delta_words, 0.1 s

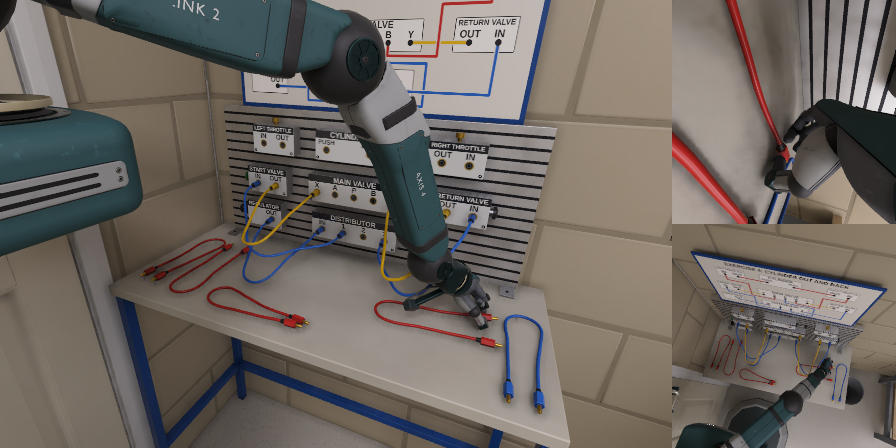R 321 465 603, 61 76 -23, 35 0 94, 13, tips 18 28 106, 18 66 107, 6 44 74. Camera 466, 1 39 92, 100 -2 0

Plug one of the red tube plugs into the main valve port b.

R down 1 tipaway 0 close 4t500505501i500496501m500500500
